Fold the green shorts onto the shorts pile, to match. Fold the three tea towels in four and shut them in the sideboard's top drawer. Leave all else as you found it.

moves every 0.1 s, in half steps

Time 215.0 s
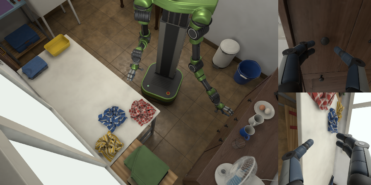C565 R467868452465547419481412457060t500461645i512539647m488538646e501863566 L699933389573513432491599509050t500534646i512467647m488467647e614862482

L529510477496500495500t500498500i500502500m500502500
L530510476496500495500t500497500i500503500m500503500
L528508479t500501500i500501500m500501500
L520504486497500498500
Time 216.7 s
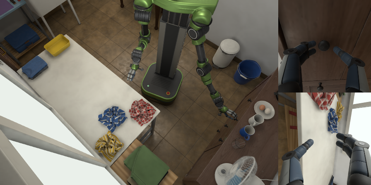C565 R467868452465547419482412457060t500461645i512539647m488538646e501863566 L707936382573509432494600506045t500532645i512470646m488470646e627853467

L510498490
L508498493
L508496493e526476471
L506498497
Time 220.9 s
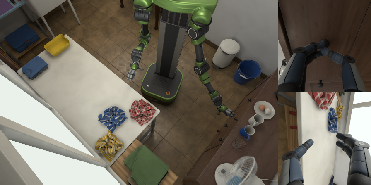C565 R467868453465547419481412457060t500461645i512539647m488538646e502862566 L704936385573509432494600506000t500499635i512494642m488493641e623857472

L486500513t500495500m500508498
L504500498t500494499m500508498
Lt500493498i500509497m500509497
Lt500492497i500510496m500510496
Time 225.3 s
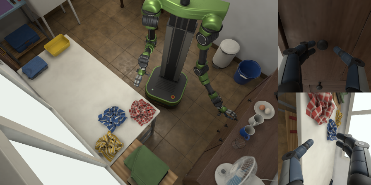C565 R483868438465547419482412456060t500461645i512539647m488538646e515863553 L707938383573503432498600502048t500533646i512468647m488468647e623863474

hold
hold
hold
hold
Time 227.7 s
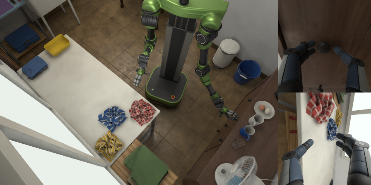C565 R481868440465547419482412457060t500461645i512539647m488538646e515862553 L709936381573502432499600501048t500533646i512468647m488468647e627862470

L506498494
L507498492
L508498493
L508498493
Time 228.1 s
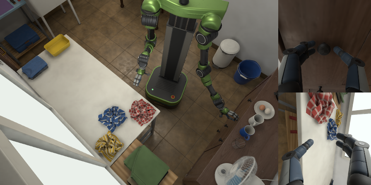C565 R481868440465547419482412457060t500461645i512539647m488538646e515862553 L710936379573502432499600501048t500533646i512468647m488468647e628861468

L507498495
L507500495
L507498495
L508498493
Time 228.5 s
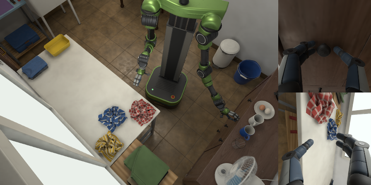C565 R481868440465547419482412457060t500461645i512539647m488538646e515862553 L711936378573502432499600501048t500533646i512468647m488468647e630860466

L499498502
hold
hold
hold
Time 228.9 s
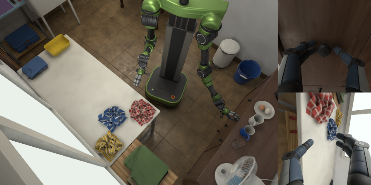C565 R481868440465547419482412457060t500461645i512539647m488538646e515862553 L711936378573502432499600501048t500533646i512468647m488468647e630860466

hold
hold
Lt500495500i500504500m500505500
Li500505500
Lt500495500i500505500m500505500
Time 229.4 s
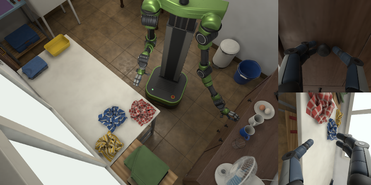C565 R481868440465547419482412457060t500461645i512539647m488538646e515862553 L711936378573502432499600501040t500529646i512472647m488472647e630860466

Lt500495500i500505500m500505500
Lt500495500i500505500m500505500
Lt500495500i500505500m500505500
Lt500495500i500505500m500505500
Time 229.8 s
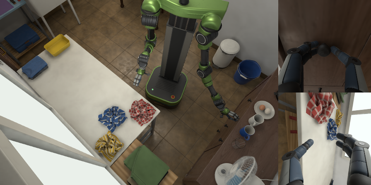C565 R481868440465547419482412457060t500461645i512539647m488538646e515862553 L711936378573502432499600501029t500523646i512477647m488477647e630860466

Lt500495500i500505500m500505500
Lt500495500i500505500m500505500
Lt500495500i500505500m500505500
Lt500500499i500505500m500506500
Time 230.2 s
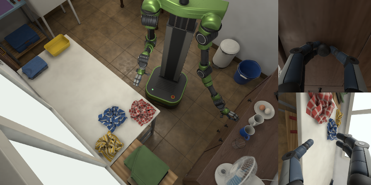C565 R481868440465547419482412457060t500461645i512539647m488538646e515862553 L711936378573502432499600501020t500519646i512482647m488482647e630860466

Li500500499m500506500
Lt500493498i500504499m500504499
Lt500482494i500510496m500509496
Lt500473488i500518493m500516492
Lt500473487i500519492m500518492
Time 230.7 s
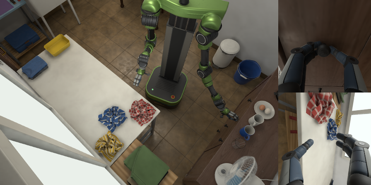C565 R481868439465547419482412457060t500461645i512539647m488538646e515862553 L712936378573502432499600501014t500516645i512485646m488486646e630860466

Li500518492m500517492
hold
Li500517493
Lm500516493
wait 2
L494496506
L493496508
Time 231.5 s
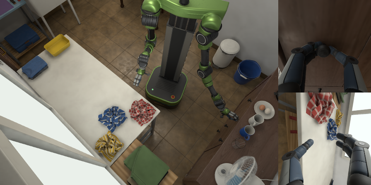C565 R481868439465547419482412457060t500461645i512539647m488538646e515862553 L712937378573502432498600501012t500516644i512486645m488487645e630860466

L490496510
L489496512
L486496513
L485496514
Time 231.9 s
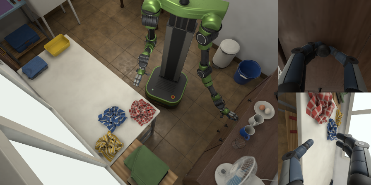C565 R481868439465547419482412457060t500461645i512539647m488538646e515862553 L711937378573502432498600501012t500516644i512486645m488487645e629861467

L484496516
L484496516
L484496516
hold
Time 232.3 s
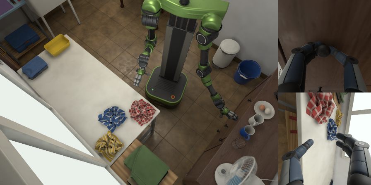C565 R481868439465547419482412457060t500461645i512539647m488538646e515862554 L710937379573502432498600501012t500516644i512486645m488487645e628861468

hold
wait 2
L491496508
L488496514
L483496518
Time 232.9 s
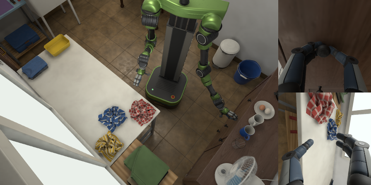C565 R481868439465547419482412457060t500461645i512539647m488538646e515862554 L710937380573502432498600501012t500516644i512486645m488487645e628861469

L475496523
L470496529
L465496533
L464496535
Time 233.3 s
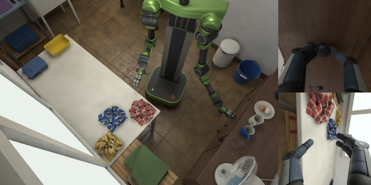C565 R481868440465547419482412457060t500461645i512539647m488538646e515862554 L706937383574502432498600501012t500516644i512486645m488487645e624863473

L464496535
L463496536
L463496536
L462496538
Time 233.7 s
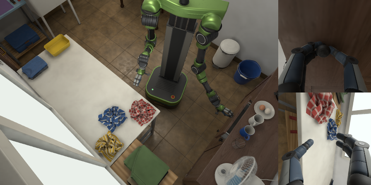C565 R481868439465547419482412457060t500461645i512539647m488538646e515862553 L701937388573502432498600501012t500516644i512486645m488487645e619864479

L462496538
L462496538
L463496536
L463496536
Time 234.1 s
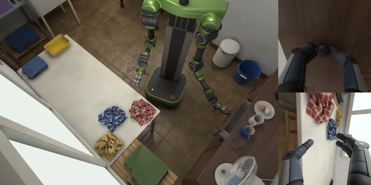C565 R481868439465547419482412457060t500461645i512539647m488538646e515862553 L695937393573502432498600501012t500516644i512486645m488487645e614865486

L463496536
L462496538
L462496538
L462496538
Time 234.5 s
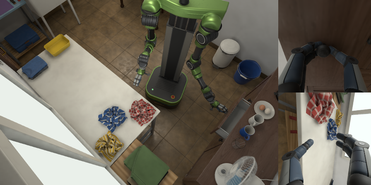C565 R481868439465547419482412457060t500461645i512539647m488538646e515862553 L690937398573502432498600501012t500516644i512486645m488487645e609865492

L464496539
L465496537
L465496537
L464496539
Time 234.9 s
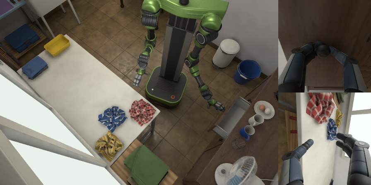C565 R481868439465547419482412457060t500461645i512539647m488538646e515862553 L684937403573502432498600501012t500516644i512486645m488487645e606864497

L464496539
L464496539
L464496539
L465496537
